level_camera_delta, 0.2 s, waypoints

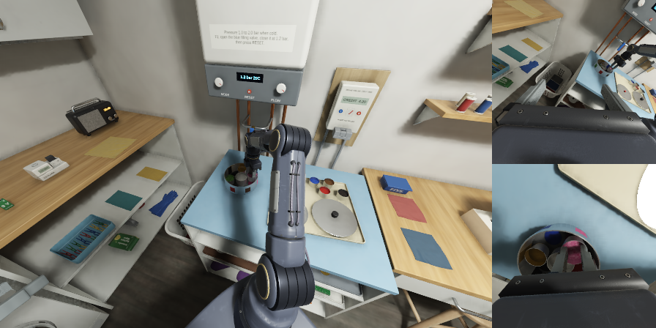R 35 631 631, 0 100 0, 37 0 -93, 24. L -453 400 82, 14 41 90, 93 -35 1, 110. Base. Head -41 41. Camera 1488, 0 66 75, 100 0 0

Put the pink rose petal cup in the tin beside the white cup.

R500512500500500500504 L500500500500500500500 B500500500 E501500
